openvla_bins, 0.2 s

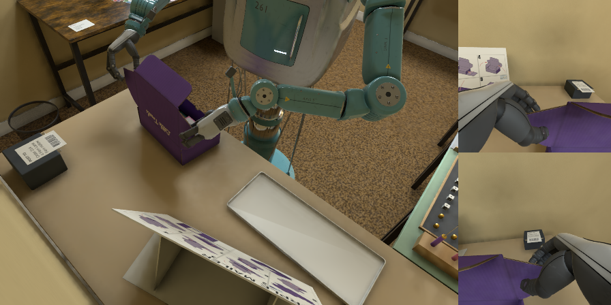R -313 -240 972, 24 96 14, -91 27 -32, 30, tips 15 24 124, 21 69 126, 4 69 125. L -106 -56 837, -67 16 73, 50 -64 59, 30, tips 15 -24 124, 21 -70 125, 4 -70 125. Base. Camera 790, 8 -65 -76

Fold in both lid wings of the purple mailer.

128 128 128 128 128 128 79 128 128 128 128 128 128 128 128 128 128 128 128 128 127 127 80 128 128 128 128 128 128 128 128 128 128 128 128
